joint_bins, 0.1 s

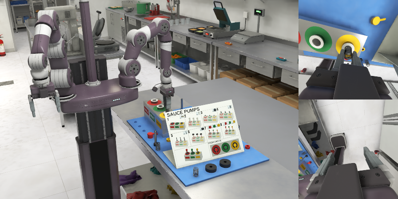R joints 22 6 6 114 0 54 -22, 359 -311 445, 0 0 -100, 0 -100 0, 94. L joints 97 21 40 121 -18 -2 11, 34 429 196, 1 1 -100, 100 0 1, 26. Torso joints 972. Base. Camera 1785 -412 1023, -86 35 -37, 40 92 -4

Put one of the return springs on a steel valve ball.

128 128 128 128 128 128 128 255 128 127 133 124 129 128 127 47 128 128 128 128
